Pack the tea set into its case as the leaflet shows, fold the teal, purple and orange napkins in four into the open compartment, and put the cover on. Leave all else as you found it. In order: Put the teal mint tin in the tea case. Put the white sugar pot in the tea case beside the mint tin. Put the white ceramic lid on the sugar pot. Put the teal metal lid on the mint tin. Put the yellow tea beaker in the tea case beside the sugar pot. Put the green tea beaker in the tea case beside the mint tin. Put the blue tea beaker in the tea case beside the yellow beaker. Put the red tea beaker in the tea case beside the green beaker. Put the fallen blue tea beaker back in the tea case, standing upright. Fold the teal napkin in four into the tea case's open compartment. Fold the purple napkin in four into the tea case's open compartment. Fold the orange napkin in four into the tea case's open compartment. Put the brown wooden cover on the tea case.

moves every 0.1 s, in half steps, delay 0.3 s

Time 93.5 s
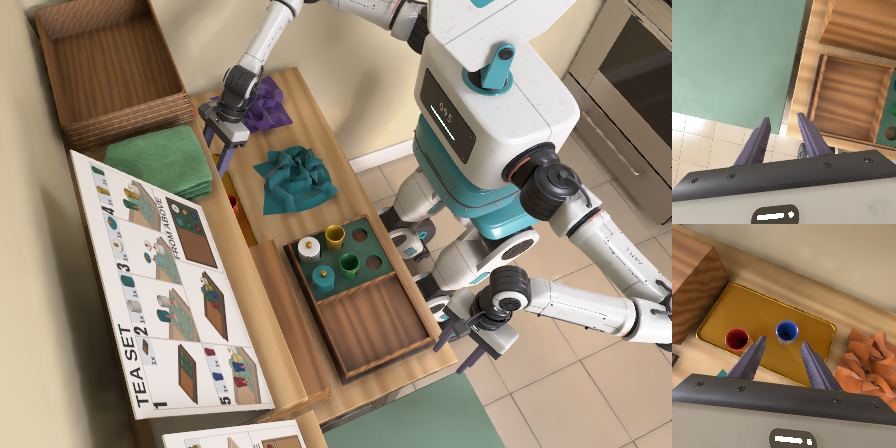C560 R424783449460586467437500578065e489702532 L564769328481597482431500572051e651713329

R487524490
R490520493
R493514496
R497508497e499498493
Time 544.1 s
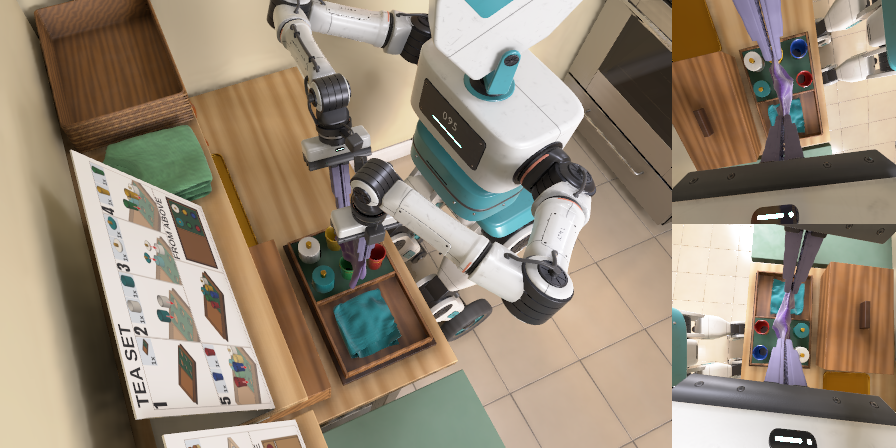C560 R511744400513593465406500466003e479694495 L521745373500600500594500534003e583687332

hold
hold
hold
hold
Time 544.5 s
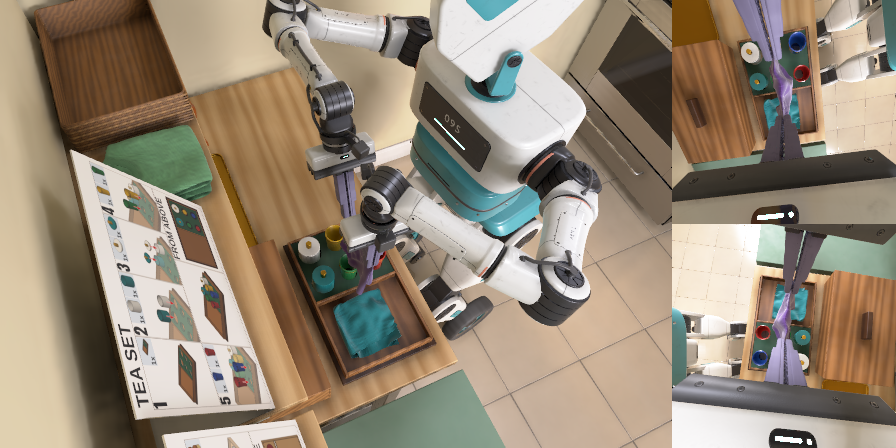C560 R513744397514593465407500463003e477694491 L523745371500600500593500537003e587687332

hold
R499500496 L500500497
R500500489 L500500489
R500502480 L502502479
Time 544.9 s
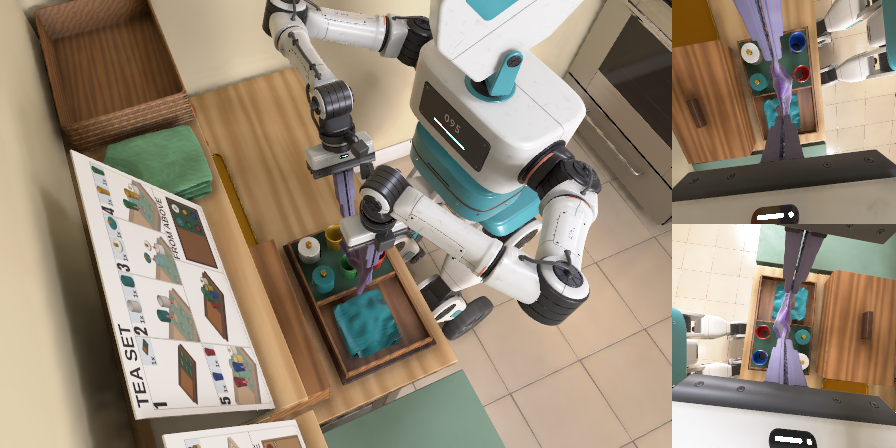C560 R513744398514593465407500463003e477694491 L523746371500600500593500537003e587687332

R502504470 L502504470
R500504460 L500504460
R499504450501498501500 L499504450500498500500
R499506445 L501504446
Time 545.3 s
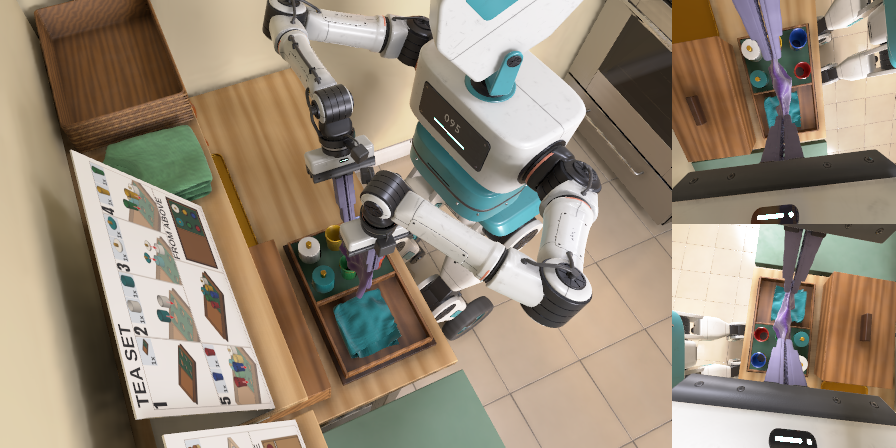C560 R513745394514593465407500463003e478694489 L523746368500600500593500537003e588688331

R499506445 L501506446
R499504448 L501506446497498500500
R499506448500500500500 L499506448
R496510450501498501500 L496510453
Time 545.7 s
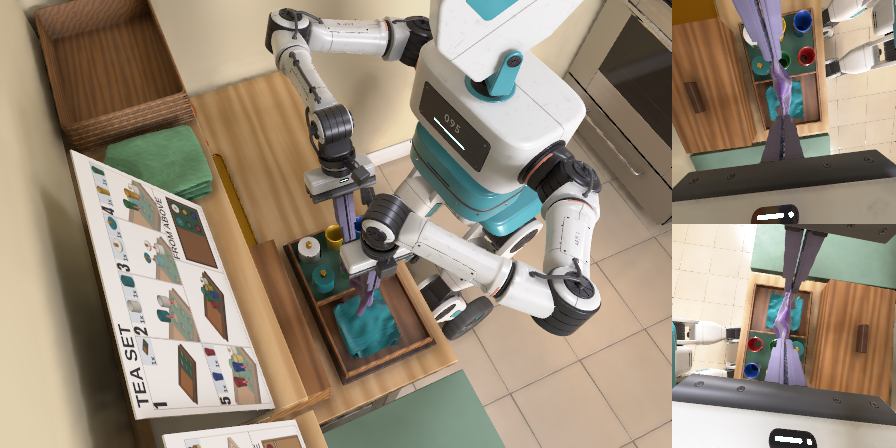C560 R512746384514593466408500462003e479694478 L524747357500600501593500538003e592690328

R492516457e514502463 L493516459
R488522467 L489522466500498500500
R485526473 L486526474
R483530477500498500500 L483530480
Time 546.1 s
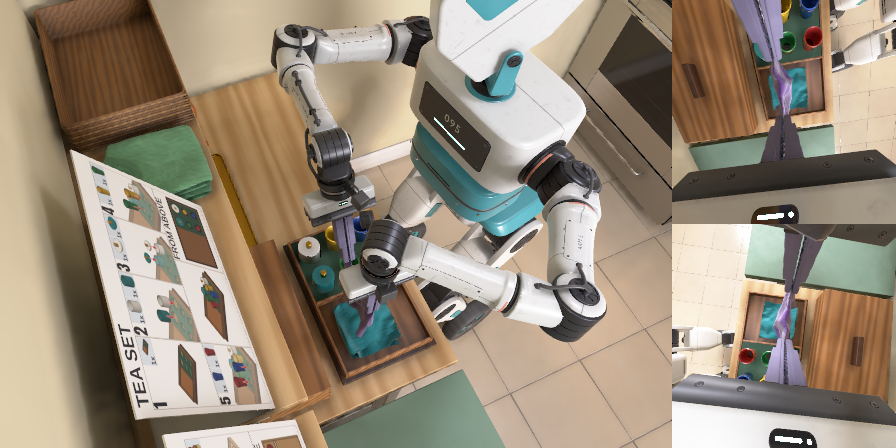C560 R512748373514594468408500461003e483695468 L523749346500600500592500539003e594692327

R482532481501498501500 L482532481499498501500
R480534483 L482534481
R482532484 L483532483
R486528486 L485526487
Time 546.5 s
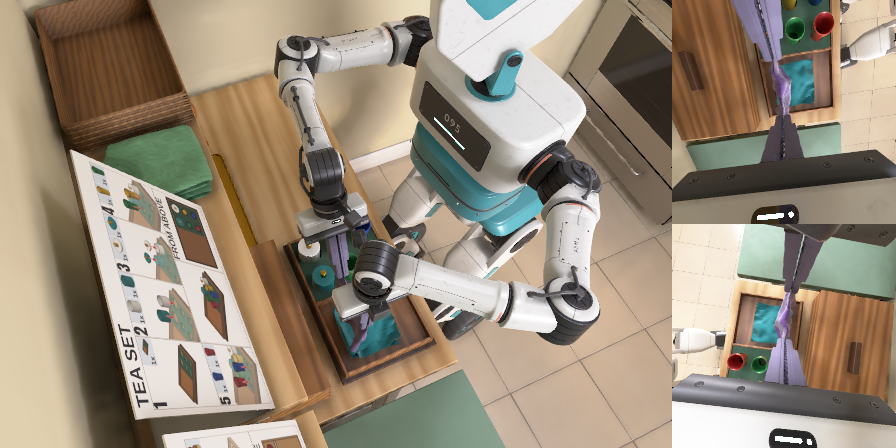C560 R509754367514594468408500460003e484698462 L520755341500600500592500540003e593695326

R489520489500498500500 L489522489
R492514491 L492514491
R494508494 L496508496
R497504497 L499504499500498500500
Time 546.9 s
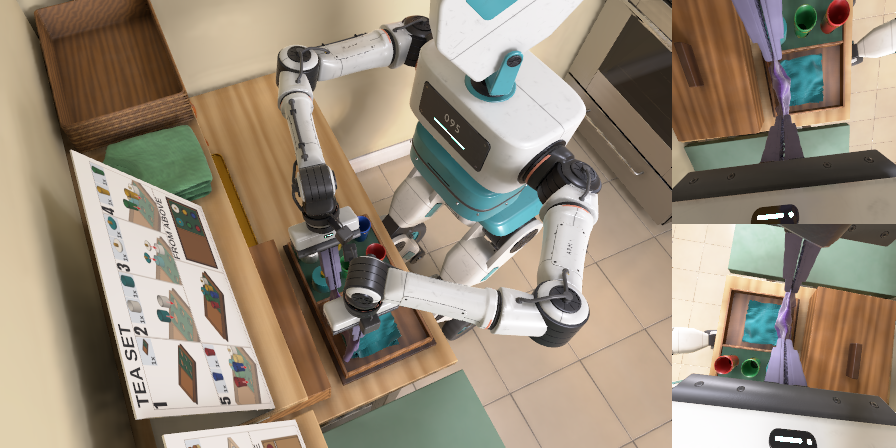C560 R505760364514594468408500460003e485702460 L516761338500600500592500540003e591698326

hold
hold
hold
hold
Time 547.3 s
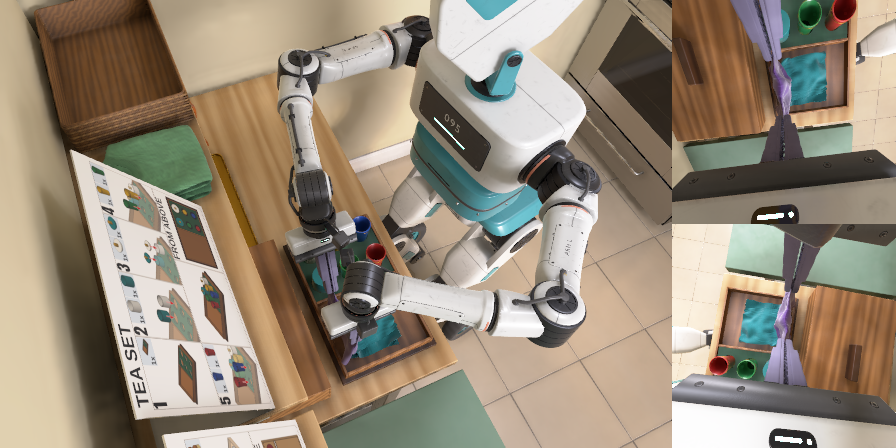C560 R504762363514594468409500459003e485704458 L516763336500600500591500541003e590699326

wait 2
R501502501 L501502501
R504506501501500501500 L501506501
R504512501 L503510503
R506514503 L506514503501500501500
R506516503 L506516503
R506518503e499504501 L506518503
